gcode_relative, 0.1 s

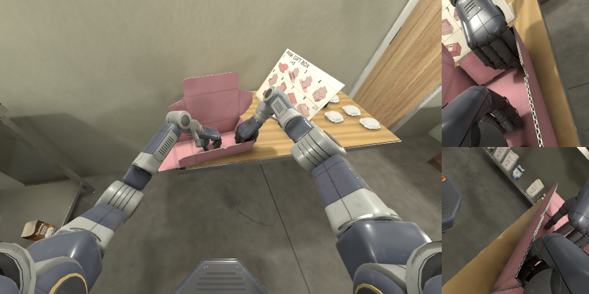R 616 -122 801, 3 -5 -100, -40 92 -6, 32, tips 13 18 125, 20 66 125, 4 65 125, -12 65 122, -28 67 109. L 601 39 789, 1 0 -100, -50 86 0, 25, tips 15 -26 124, 21 -66 125, 4 -66 125, -12 -68 122, -28 -70 109. Base. Head 0 49. Camera 110 -1 1366, 66 0 -75, 0 -100 0

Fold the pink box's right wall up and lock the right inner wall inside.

T1 G91 G1 X-0.5 Y-1.6 Z0.2 A0.2 B0.0 C-3.8 S29.7
T1 M100 (index) 0.3 2.0 0.0
T1 M100 (middle) 0.0 1.2 0.0
T1 M100 (ring) 0.0 1.3 0.0
T1 M100 (little) 0.0 1.4 0.0
T2 G91 G1 X0.0 Y0.0 Z0.0 A0.0 B0.0 C0.0 S32.1
T2 M100 (middle) 0.0 -0.9 -0.1
